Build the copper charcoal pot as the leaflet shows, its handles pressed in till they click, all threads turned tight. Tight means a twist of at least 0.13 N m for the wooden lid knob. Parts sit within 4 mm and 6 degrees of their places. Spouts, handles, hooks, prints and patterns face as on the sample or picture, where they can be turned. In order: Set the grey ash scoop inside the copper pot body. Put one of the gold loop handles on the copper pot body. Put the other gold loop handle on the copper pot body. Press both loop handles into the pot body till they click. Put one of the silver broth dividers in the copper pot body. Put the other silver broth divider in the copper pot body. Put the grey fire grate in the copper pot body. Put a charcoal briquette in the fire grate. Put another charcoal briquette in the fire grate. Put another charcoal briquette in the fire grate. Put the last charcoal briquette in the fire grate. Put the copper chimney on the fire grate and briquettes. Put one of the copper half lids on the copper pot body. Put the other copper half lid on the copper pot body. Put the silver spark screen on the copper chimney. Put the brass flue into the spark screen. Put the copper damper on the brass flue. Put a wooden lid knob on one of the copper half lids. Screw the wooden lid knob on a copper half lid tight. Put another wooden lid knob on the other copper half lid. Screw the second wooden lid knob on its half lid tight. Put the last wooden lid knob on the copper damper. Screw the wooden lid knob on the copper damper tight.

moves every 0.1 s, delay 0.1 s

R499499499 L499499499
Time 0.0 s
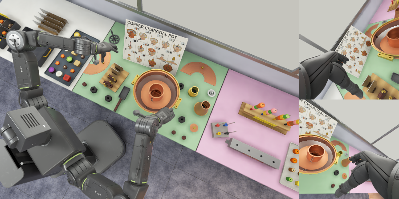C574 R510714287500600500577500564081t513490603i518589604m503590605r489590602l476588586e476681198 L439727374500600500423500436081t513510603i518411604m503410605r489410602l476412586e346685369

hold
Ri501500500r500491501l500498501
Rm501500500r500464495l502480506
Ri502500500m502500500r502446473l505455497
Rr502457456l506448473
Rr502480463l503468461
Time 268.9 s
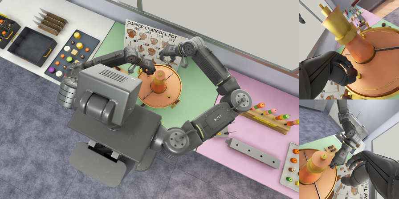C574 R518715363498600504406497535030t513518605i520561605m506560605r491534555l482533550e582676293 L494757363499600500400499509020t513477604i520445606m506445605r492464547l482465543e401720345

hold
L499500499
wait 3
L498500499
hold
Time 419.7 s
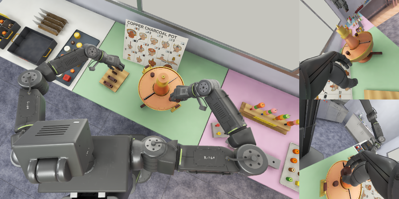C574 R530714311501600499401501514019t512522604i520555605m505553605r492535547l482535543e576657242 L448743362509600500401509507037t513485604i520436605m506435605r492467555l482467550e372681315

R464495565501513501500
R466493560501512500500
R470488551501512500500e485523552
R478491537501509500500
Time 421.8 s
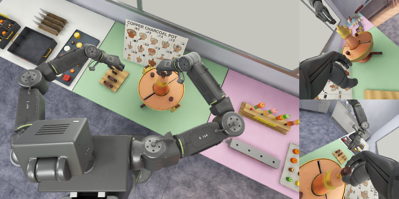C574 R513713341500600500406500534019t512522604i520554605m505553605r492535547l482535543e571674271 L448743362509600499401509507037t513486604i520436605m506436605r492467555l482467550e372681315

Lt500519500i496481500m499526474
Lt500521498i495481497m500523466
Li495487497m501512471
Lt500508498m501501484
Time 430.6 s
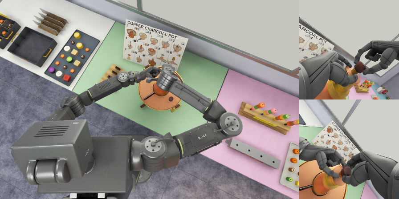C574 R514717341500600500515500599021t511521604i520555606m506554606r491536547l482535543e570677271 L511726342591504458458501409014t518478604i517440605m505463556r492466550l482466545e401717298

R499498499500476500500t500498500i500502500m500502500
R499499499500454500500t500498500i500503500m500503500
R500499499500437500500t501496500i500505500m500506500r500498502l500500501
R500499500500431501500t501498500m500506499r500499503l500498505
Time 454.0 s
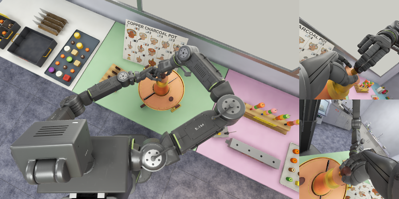C574 R514717342500600500401500487023t512521605i520557606m506557606r492533555l482533550e566658282 L511726342591504458458501409014t518479604i516440605m505463562r492466555l483467549e401716298

R500501500500505500500t501505499i499497499m500498499
R501502500500520499500t502511497i499495498m499497497r500501498l500500499
R501501500500538499500t502514496i499493498m499496497r500500497l500500498e512499475
R501501499500552500500t501510497i499495498l501500498
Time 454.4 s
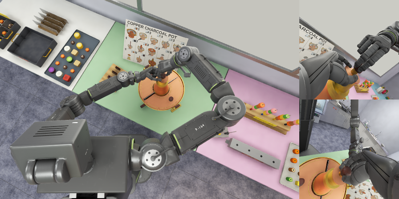C574 R514717342500600500400500494021t512522605i520556606m506555605r492534555l482533550e567658281 L511726342591504458458501409014t518478604i516440606m505463562r492466555l483467549e401716298

R501500499500559500500t501509498i499494499r500500498l501500498
R500500499501560501500t501510497i499493498r500500498l501500498
R499500500501561500500t501511497i499491498m500494498r500500498l500500498
R499500500501560501500t501512497r500500498l500500498
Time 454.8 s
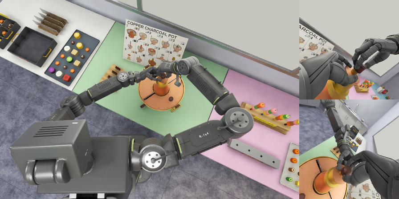C574 R514718341501600499420502560019t512524604i520556605m505555605r492533552l483533547e573659268 L511726342591504458458501409014t518478604i516440606m505463562r492466555l483467549e401716298

R499500500501561501500r500500498l500500498
R499499501501561501500t502512497r500500498
R499499501502561500500r500501498l500501498
R499499501502561500500
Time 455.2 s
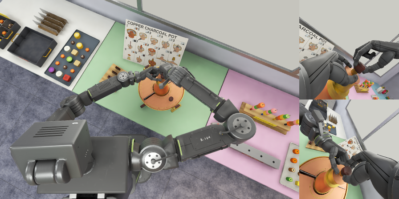C574 R514718341500600498467502595019t511524604i520556605m505555605r492533550l482533545e573659267 L511726342591504458458501409014t518478604i516440606m505463562r492466555l483467549e401716298

R499499501502558499500e483487541
R500499501501543499500
Rt503513497r500501499l500501499
R500499501
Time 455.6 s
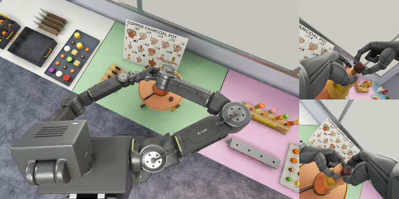C574 R514718341499600500534500594019t511523604i520554605m505554605r492534548l482534543e568656279 L511726342591504458458501409014t518478604i516440606m505463562r492466555l483467549e401716298

hold
Rt504515496i499494498m500496499r499501499
hold
Rt502508498i499497499m500498499
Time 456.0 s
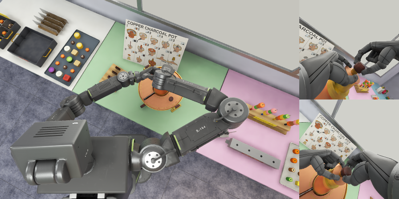C574 R514718341500600500538500593019t511522604i520554605m505554605r492535547l482535543e568656279 L511726342591504458458501409014t518478604i516440606m505463562r492466555l483467549e401716298

R500499501500499500500t499500500i500499500m500500499r501499500
Rt500499500i500501500m500501500
R499499500500498500500t500499500i500502500m500502500
R499499500500488500500t500499500i500503500m500503500
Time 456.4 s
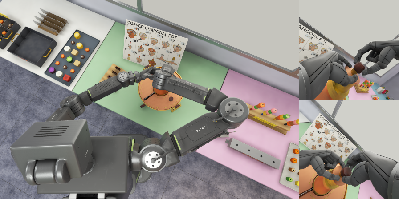C574 R514717342500600500537500593023t510520605i520555605m505555605r492535547l482535543e568656279 L511726342591504458458501409014t518478604i516440606m505463562r492466555l483467549e401716298

R499499500500470500500t501498500i500503500m500503500
R500500500500454500500t502497500i500505500m500504500r499500503l500498502
R501500499500444500500r499499503l500498504
R501500499500440500500t501499500m500503501r500499506l500499503
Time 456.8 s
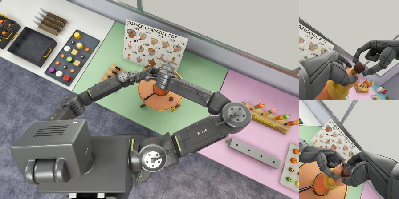C574 R514717342500600499513501599028t511518605i520559605m505558605r492535548l482534543e570657273 L511726342590504458458501409014t518478604i516440606m505463562r492466555l483467549e401716298

R501499500500439500500t501500500l501500505e505501482
R500499501501439501500
R500499502501439501500r500500502
R500499502501439501500
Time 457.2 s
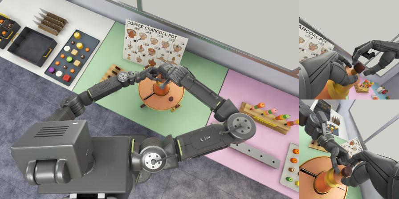C574 R514718341501600498447502585032t512517605i520561605m505561606r492534553l482533548e573659266 L511726342591504458458501409014t518478604i516440606m505463562r492466555l483467549e401717299

R500498501501439502500r499500502l500500501
R499498501501438502500
R498498500501438502500e483497539
R498499500500449502500
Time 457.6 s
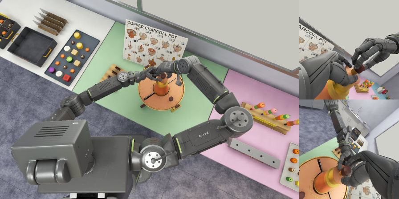C574 R514717341501600499405501532032t512517605i520561605m505561606r492533555l482533550e571658273 L511726342591504458458501409014t518478604i516440606m505463562r492466555l483467549e401717299

R498499500500467501500
hold
hold
hold
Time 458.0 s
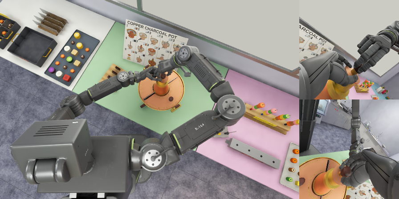C574 R514717341500600500401500486032t512517605i520561605m505561606r491533556l482533550e566658282 L511726342591504458458501409015t518479604i516440606m505463562r492466555l483467549e401717298

hold
R500500500500501500500t500504500i500497500m500496500
Rt500506500i500495500m500494500
R500500500500502500500
Rt500505500i500495500m500494500
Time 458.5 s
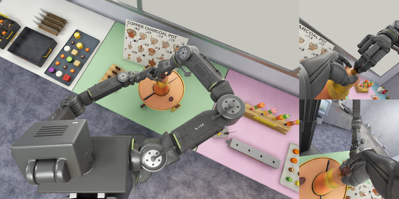C574 R514717341500600500401500487026t513520605i520559605m505558606r491533556l482533550e566658282 L511726342591504458458501409015t518479604i516440606m505463562r492466555l483467549e401717298

R501501500500502500500t500500499i500495500m500499500
R501501500500505500500t500505498i499498499m500497498
R501502500500520500500t501510497i499496498m500495497r500500498l500500498
R501501500500538500500t501515497i498494498m500492497
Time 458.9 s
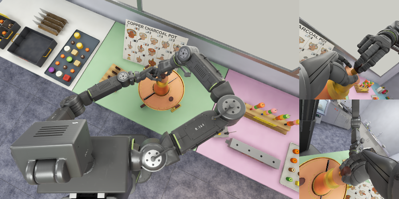C574 R514717342500600500400500491022t512522604i520557605m505556606r491533555l482533550e567658281 L511726342591504458458501409015t518478604i516440606m505463562r492466555l483467549e401717298

R501501500500552500500t502513497m500493498r500500497e516499464
R501500499500559500500i499493498l501500498
R499500499500560500500t502510497i499492498r500500498
R499500499501561500500r500500498l501500498
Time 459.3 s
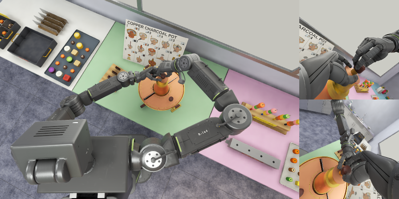C574 R514718342501600499407501537019t512525604i520557605m505554605r491533553l482533548e571658272 L511726342590504458458501409015t518479604i516440606m505463562r492466555l483467549e401717299

R498500499501561500500r500500498l500500498
R498500499501561501500
R498499500502561501500r500500498l500500498
R499499501502561500500
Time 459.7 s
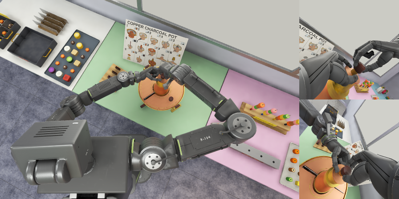C574 R514718341501600498460502591018t511524604i520556605m505554605r492533550l482533545e573659267 L511726342591504458458501409015t518479604i516440605m505463562r492466555l483467549e401717299

R499499501502561500500
R499499502502558500500t504511497m500496498r500501499l500501499
R499499502502543500500e484490534
R499499501501524499500
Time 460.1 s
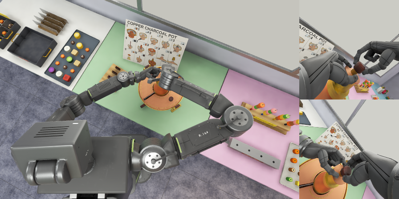C574 R514718341499600499525501597019t511523604i520555605m505553605r492534549l482534544e569656277 L511726342591504458458501409015t518479604i516440606m505463562r492466555l483467549e401717299

hold
R499499501t504513497i499496499m500497499r500501499l500501499
hold
hold
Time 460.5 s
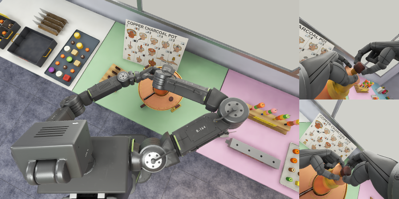C574 R514718341500600500538500593019t511523604i520555605m505553604r492534548l482535543e568655279 L511726342591504458458501409014t518478604i516440606m505463562r492466555l483467549e401717299

Rt502507498i500497499m500499499
R499499501500499500500t500499500i500499500m500499500r500499501l500499501
R499498501500498500500i500501500m500501500
R498498500500495500500t500499500i500502500m500502500
R498499500500477500500t501499500i500503500m500503500
R499500499500457500500t501498500i500503500m500503500
